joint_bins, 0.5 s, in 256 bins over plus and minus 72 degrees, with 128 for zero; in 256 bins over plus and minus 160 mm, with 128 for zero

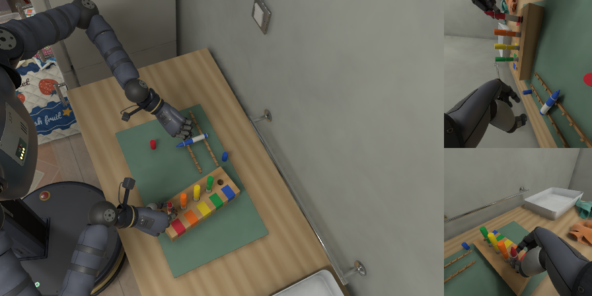R joints 31 50 -61 132 2 -75 125, 480 -132 156, 39 54 -75, 80 -60 -1, 5, tips 15 33 124, 16 60 125, 7 45 63, -10 43 55, -22 42 51. L joints 56 53 -83 114 16 -40 3, 558 154 123, 66 23 -71, -33 94 0, 16, tips 15 -25 124, 15 -69 125, 6 -43 74, -10 -40 66, -21 -39 60. Torso joints 695. Base. Camera 491 -528 1302, 13 45 -88, 99 -12 9

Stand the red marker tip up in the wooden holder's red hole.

126 127 127 125 124 130 128 0 128 128 128 128 128 128 128 128 128 128 128 128 128 128 128 128 128 128 128 128 128 128 41 128 128 128 128 128 128 128 128 128 128 128 128 128 128 128 128 128 128 128
